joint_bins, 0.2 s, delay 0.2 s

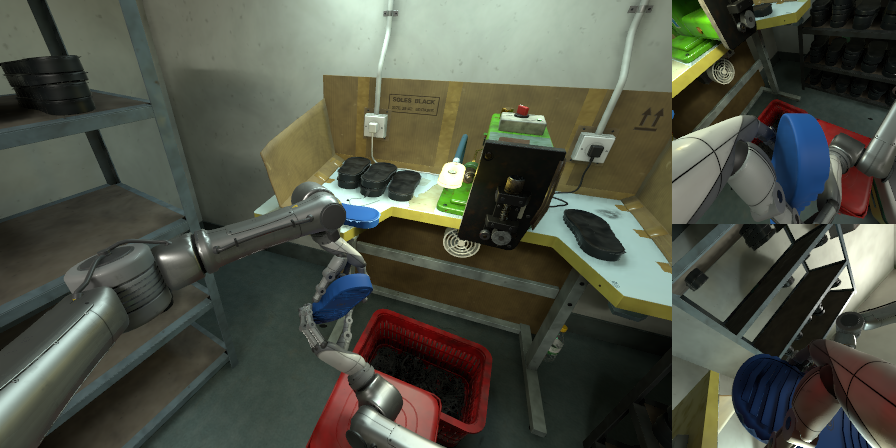R joints 26 16 -60 72 40 50 -95, 667 23 684, 92 11 37, -26 89 38, 104, tips 9 -10 132, 25 112 135, 7 109 136, -11 108 132. L joints 72 27 -61 81 86 -79 9, 646 -13 764, -40 19 -90, -43 82 37, 104, tips 9 10 133, 25 -113 135, 7 -112 136, -11 -43 71. Torso joints 559. Base. Head 0 32. Camera 145 0 1279, 84 0 -54, 0 -100 0

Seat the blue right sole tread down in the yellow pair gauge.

128 128 128 128 128 128 128 219 128 128 128 128 128 128 128 128 128 128 128 128 128 128 128 128 128 128 128 238 129 122 129 129 133 129 128 132 128 128 128 128 128 128 128 128 128 128
